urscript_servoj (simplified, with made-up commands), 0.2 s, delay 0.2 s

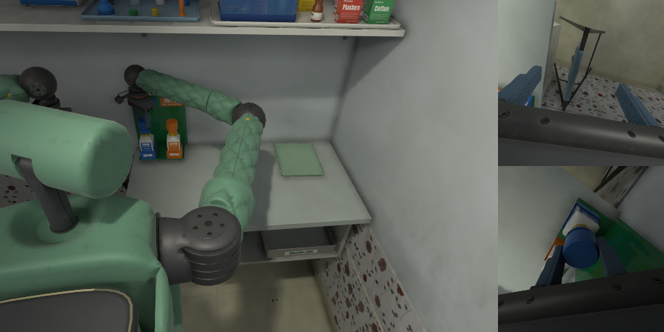R joints 89 24 -85 79 88 -93 103, 911 -42 189, 0 0 -100, 75 67 0, 47. L joints 103 52 -85 128 -75 97 -102, 580 171 324, 0 0 -100, 0 100 0, 110. Torso joints 657. Camera -353 -207 957, 75 -18 -63, -19 -98 6
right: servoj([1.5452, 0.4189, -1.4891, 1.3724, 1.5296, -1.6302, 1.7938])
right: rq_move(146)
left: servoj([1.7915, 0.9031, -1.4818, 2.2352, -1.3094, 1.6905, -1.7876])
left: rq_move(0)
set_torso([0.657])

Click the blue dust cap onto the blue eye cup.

right: servoj([1.5266, 0.4122, -1.4934, 1.3565, 1.5212, -1.6238, 1.7845])
right: rq_move(166)
left: servoj([1.7870, 0.9023, -1.4849, 2.2323, -1.3135, 1.6882, -1.7908])
